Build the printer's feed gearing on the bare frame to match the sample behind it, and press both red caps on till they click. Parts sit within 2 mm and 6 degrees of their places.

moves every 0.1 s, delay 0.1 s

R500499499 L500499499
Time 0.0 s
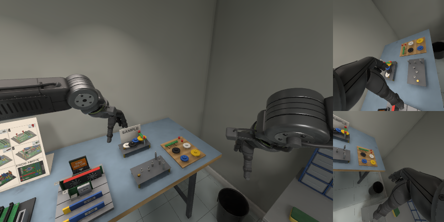C523 R550566319500600500526500597080t513490603i518589604m503590605r489590602l476588586e608524254 L455566354500600500474500403081t513510603i518411604m503410605r489410602l476412586e393522279 E515523

B501498503
B505494511
R501500499 B511488522
B518482534
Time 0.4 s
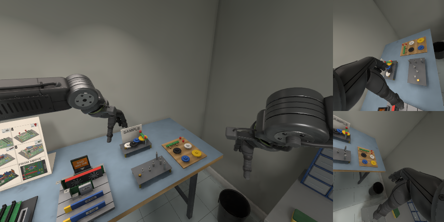C523 R550566320500600500526500597080t513490603i518589604m503590605r489590602l476588586e608524254 L455566355500600500474500403081t513510603i518411604m503410605r489410602l476412586e394522280 E515523

L504500500 B523476545
B528472555
B532468563
B537464570
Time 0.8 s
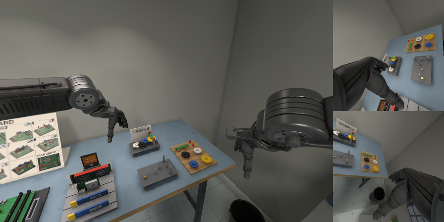C523 R550566320500600500526500597080t513490603i518589604m503590605r489590602l476588586e607524251 L455566355500600500474500403081t513510603i518411604m503410605r489410602l476412586e393522281 E515523

B540461576
B542459581
B543458583
B544457584
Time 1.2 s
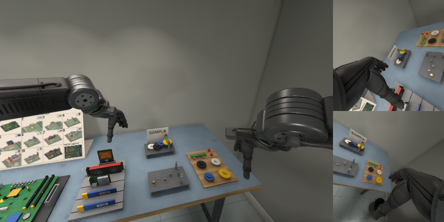C523 R550566320500600500526500597080t513490603i518589604m503590605r489590602l476588586e606524250 L455566355500600500474500403081t513510603i518411604m503410605r489410602l476412586e393522282 E515523

B544458583
B542460580
B539462576
B536464570
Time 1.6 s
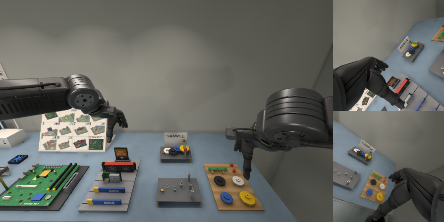C523 R550566320500600500526500597080t513490603i518589604m503590605r489590602l476588586e606524250 L455566354500600500474500403081t513510603i518411604m503410605r489410602l476412586e392522281 E515523

L498499498 B533467563
B528472554
B522477544
B517482534
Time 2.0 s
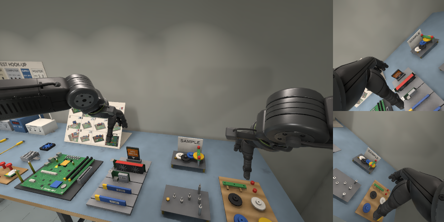C523 R550566319500600500526500597080t513490603i518589604m503590605r489590602l476588586e606524251 L454566354500600500474500403081t513510603i518411604m503410605r489410602l476412586e392522280 E515523

B511488523
B505494511
hold
hold
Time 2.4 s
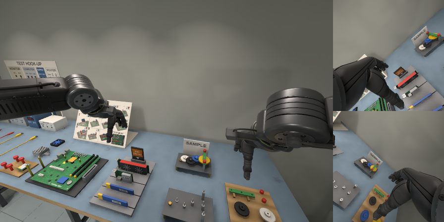C523 R550566319500600500526500597080t513490603i518589604m503590605r489590602l476588586e607524254 L454566354500600500474500403081t513510603i518411604m503410605r489410602l476412586e393522279 E515523

hold
hold
hold
hold
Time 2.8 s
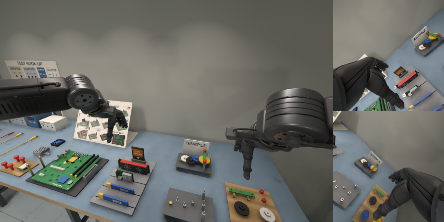C523 R550566319500600500526500597080t513490603i518589604m503590605r489590602l476588586e608524254 L455566354500600500474500403081t513510603i518411604m503410605r489410602l476412586e394522279 E515523

hold
hold
E494505
E473524
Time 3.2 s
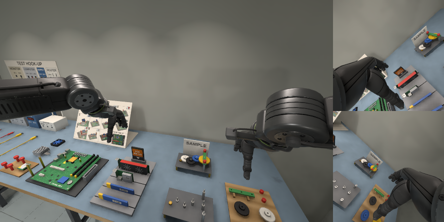C523 R550566319500600500526500597080t513490603i518589604m503590605r489590602l476588586e608524254 L455566354500600500474500403081t513510603i518411604m503410605r489410602l476412586e394522279 E515523

E442551
E414575
E404584
E417573
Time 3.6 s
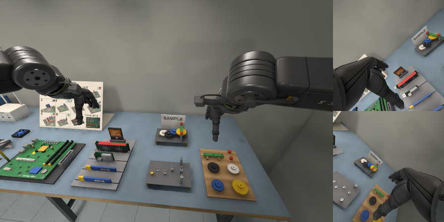C534 R528561330500600500503500600080t513490603i518589604m503590605r489590602l476588586e599520280 L426561342500600500497500400081t513510603i518411604m503410605r489410602l476412586e384517255 E502535

E447547
hold
hold
hold
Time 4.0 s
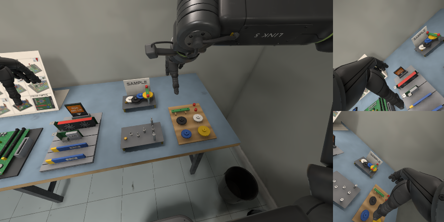C546 R503557336500600500480500598080t513490603i518589604m503590605r489590602l476588586e584515303 L402557324500600500520500402081t513510603i518411604m503410605r489410602l476412586e381513230 E488547

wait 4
Rr500497501
Ri501500500m501500500r500480500l501490505
Ri502500500r501451484l504464503
Rm502500500r502450462l506447484
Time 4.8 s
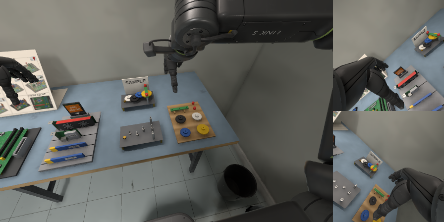C546 R503557336500600500479500598080t513490603i518589604m504590605r489583603l477586587e584515304 L402557324500600500521500402081t513510603i518411604m503410605r489410602l476412586e381513229 E488547

Rr502468457l505458462
Rr501491473l502482463
hold
Rr500500498l500501495
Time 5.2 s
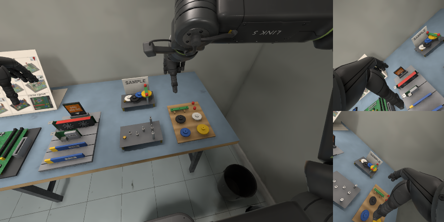C546 R503557336500600500479500598080t513490603i520589604m505590605r491533561l482531557e584515304 L402557324500600500521500402081t513510603i518411604m503410605r489410602l476412586e381513229 E488547

Rr500500498l501500498
R499501497498500502500
R496505493493501506500r500500498l500500499
R490508487487503511500r500500498e502505502
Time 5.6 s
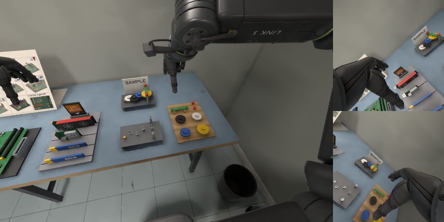C546 R502557335499600499479501598080t513489603i520589604m505590605r491533558l483532551e584515304 L402557324500600500521500402081t513510603i518411604m503410605r489410602l476412586e381513229 E488547

R485511480479506518500e505508502
R478510473471509524500l500501499e506511503
R473507467463513530500r500501499e508516504
R468498464455518535500e509518504
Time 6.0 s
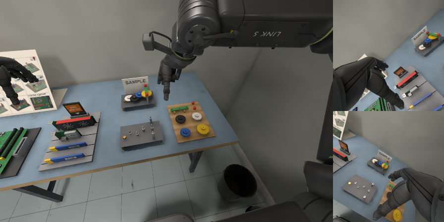C546 R496561328478594475484522596080t513489603i520589604m505590605r491533556l482533550e585518305 L402557324500600500521500402081t513510603i518411604m503410605r489410602l476412586e381513229 E488547

R465487465447523539500e511521504
R465472472439529541500e513524504
R467459485430535542500e514526503
R473447504423540543500e516528501
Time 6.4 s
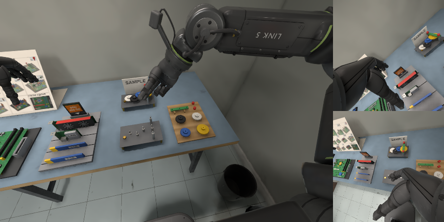C546 R482555315432546442487570570080t513489603i520589604m505590605r491534556l482533550e588524306 L402557324500600500521500402081t513510603i518411604m503410605r489410602l476412586e381513229 E488547

R483442528416544542500e516529500
R498445554410547540500e517530498
R514457577405548539500e517531497
R531478594401549537500e518532495
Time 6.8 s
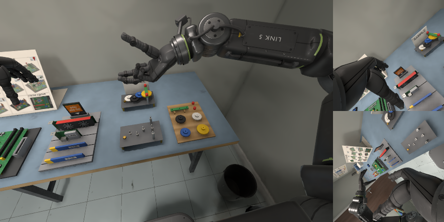C546 R475533327408463485463593495080t513489603i520589604m505590605r491534556l482533550e593532306 L402557323500600500521500402081t513510603i518411604m503410605r489410602l476412586e381513229 E488547

R546505602399549536500e517531494
R559533599399548534500
R567559587402547533500
R571578567405545531500e516524489
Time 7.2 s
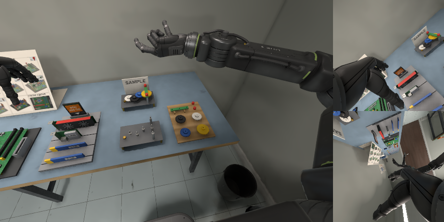C546 R491535363445473579417527452080t513489603i520589604m505590605r491534556l482533550e599542304 L402557323500600500521500402081t513510603i518411604m503410605r489410602l476412586e381513229 E488547

R569591544410543528500e515524489
R566599520415542524500
R562604499422540517500
R558602482429537512500
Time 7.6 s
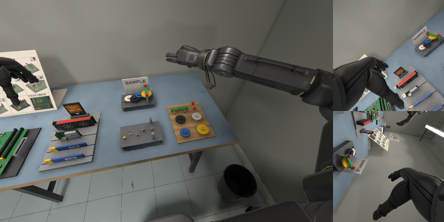C546 R515569379486556582405469505080t513489603i520589604m505590605r491534556l482533550e604550300 L402557323500600500521500402081t513510603i518411604m503410605r489410602l476412586e381513229 E488547

R551591470437532507500
R542575464446527505500
R532557463456521503500
R523540468466516502500
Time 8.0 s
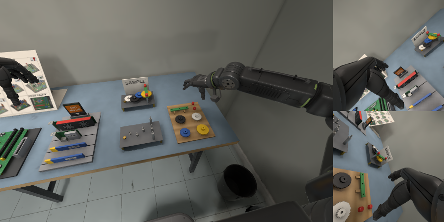C546 R532601368499596527420484557080t513489603i520589604m505590605r491534556l482533550e608554296 L402557323500600500521500402081t513510603i518411604m503410605r489410602l476412586e381513229 E488547

R515525476477511501500
R508513486487506500500
hold
hold
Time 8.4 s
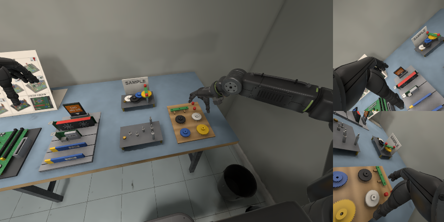C546 R537609360500600501428499569080t513489603i520589604m505590605r491534556l482533550e609556294 L402557324500600500521500402081t513510603i518411604m503410605r489410602l476412586e381513229 E488547

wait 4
R501499498
hold
hold
hold
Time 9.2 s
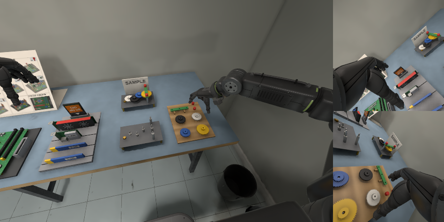C546 R537610360500600500428500569080t513489603i520589604m505590605r491534556l482533550e609556294 L402557323500600500521500402081t513510603i518411604m503410605r489410602l476412586e381513229 E488547

R500507499t500503501i500494501m500497500
R500515499t500508501i500488501m500491500
R500526498t500512501i500486501m500488500
R501533498t500512500i500495500m500488500
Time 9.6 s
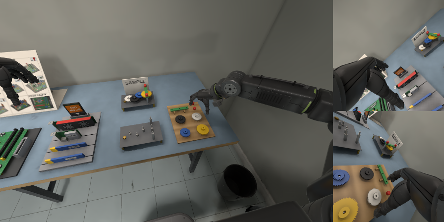C546 R537613360500600500428500569074t513495605i520580606m505584605r491534556l482533550e609556294 L402557324500600500521500402081t513510603i518411604m503410605r489410602l476412586e381513229 E488547

R501534498t500504500i500496500m500495500
R501531499t500504500m500496500
R500523499t500508500i500496500m500497500r500500499
R500516499t500502500i500499500m500498500r501500500
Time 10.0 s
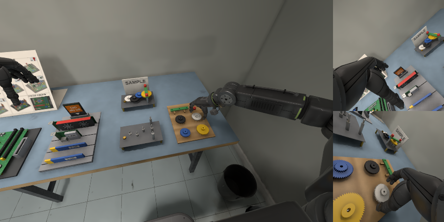C546 R538624359500600500428500569058t513504605i520574606m505575605r491534556l482533550e608560295 L402557323500600500521500402081t513510603i518411604m503410605r489410602l476412586e381513229 E488547

Rt500505500i500497500m500497500r500500499
Rt500498500i500501500m500499500r500500501
Ri500501500m500501500
Rm500501500
hold
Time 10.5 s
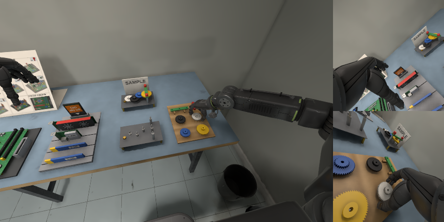C546 R538627359500600500428500569055t513506605i520573606m505573605r492534556l482533550e608561296 L402557323500600500521500402081t513510603i518411604m503410605r489410602l476412586e381513229 E488547

Rt500502500i500498500m500497500
Rt500508500i500492500m500491500r500500499
Rt500512500i500489500m500488500
Rt500511500i500489500m500488500
Rt500500499i500500499m500499500
Rt501505499i500499499m500498498r500500499
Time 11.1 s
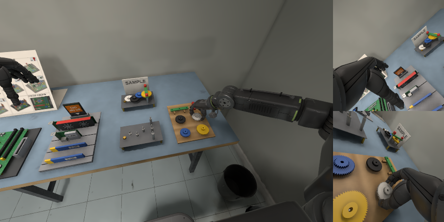C546 R538627359500600500428500569041t513512605i520566606m505566606r492534555l482533550e608561295 L402557323500600500521500402081t513510603i518411604m503410605r489410602l476412586e381513229 E488547

R501500498t501511498i499496499m500496498r500500497l500500498
Rt501513499i499494500m500494498
R500499498t501513498i499492499m500492498l501500498
R500494499r500500498l501501498
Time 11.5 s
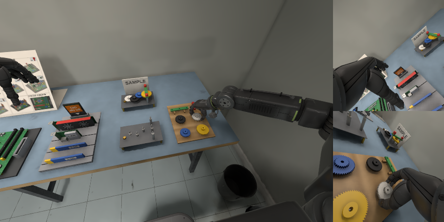C546 R538627359500600500428500569041t513513604i520567605m505566605r492534553l482533548e608561295 L402557323500600500521500402081t513510603i518411604m503410605r489410602l476412586e381513229 E488547

R500486499r500500498
R499474498r500500498l500500498
R496464497
R488454494m500493499r500500498l500500498
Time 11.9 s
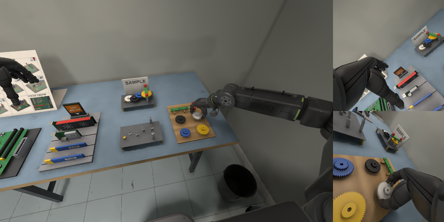C546 R538623359500600500428500569040t513513604i520566605m505565605r492534551l482534546e608560295 L402557323500600500521500402081t513510603i518411604m503410605r489410602l476412586e381513229 E488547

R478451492
R464457486e489486514
R452468482r500501498l500501499e481489521
R443482479e474492527
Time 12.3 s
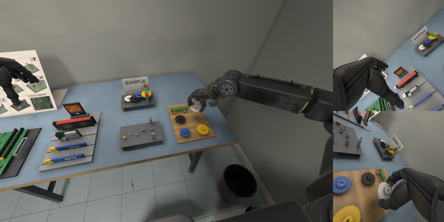C546 R531608357500600500428500569040t513512604i520566605m505565605r492534549l482534544e608556296 L401557324500600500521500402081t513510603i518411604m503410605r489410602l476412586e381513229 E488547

R440491478
R439497477
R439499477t500513498r499501499l500500499
R439500476
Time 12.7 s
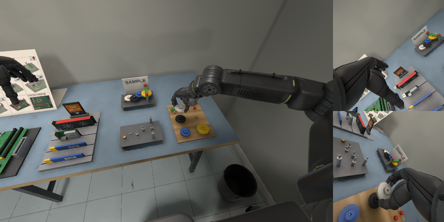C546 R512603350500600500428500569040t513512604i520566605m505565605r492535547l482535543e598553305 L402557324500600500521500402081t513510603i518411604m503410605r489410602l476412586e381513229 E488547

R439500477
R439499477e448502526
R439499477e446501523
R439499477e444500520
